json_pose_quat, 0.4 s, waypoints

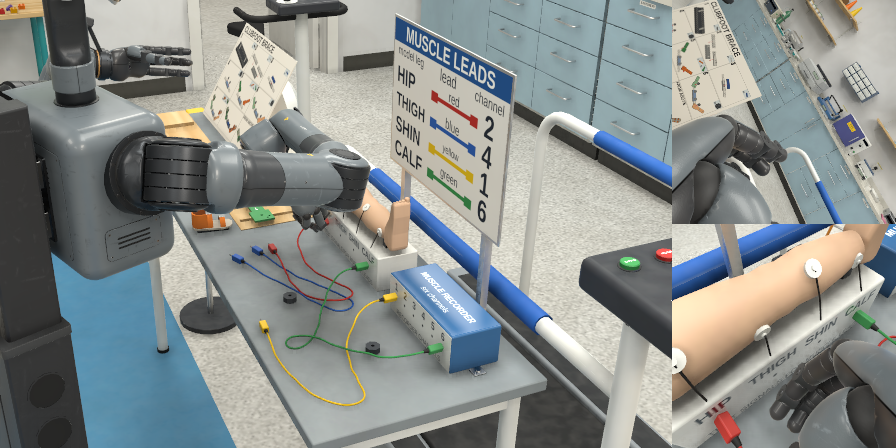R 569 57 84, 39 43 -82, 20 -90 -38, 28, tips 17 25 123, 25 69 125, 6 69 124, -13 41 66. L 441 331 390, 60 -80 -2, -78 -59 21, 96, tips 17 13 122, 29 -106 123, 6 -107 125, -18 -107 121. Base. Camera -547 -1249 941, 60 66 -46, 74 -67 0
{"right": {"position": [0.569, 0.057, 0.084], "rotation": [0.213, -0.951, -0.054, -0.217], "gripper": 0.028, "thumb": [0.017, 0.025, 0.123], "index": [0.025, 0.069, 0.125], "middle": [0.006, 0.069, 0.124], "ring": [-0.013, 0.041, 0.066]}, "left": {"position": [0.441, 0.331, 0.390], "rotation": [0.380, 0.669, -0.250, 0.588], "gripper": 0.096, "thumb": [0.017, 0.013, 0.122], "index": [0.029, -0.106, 0.123], "middle": [0.006, -0.107, 0.125], "ring": [-0.018, -0.107, 0.121]}, "base": [0.000, 0.000, 0.000]}

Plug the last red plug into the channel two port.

{"right": {"position": [0.531, 0.070, 0.083], "rotation": [0.168, -0.923, -0.271, -0.213], "gripper": 0.029, "thumb": [0.017, 0.024, 0.123]}}
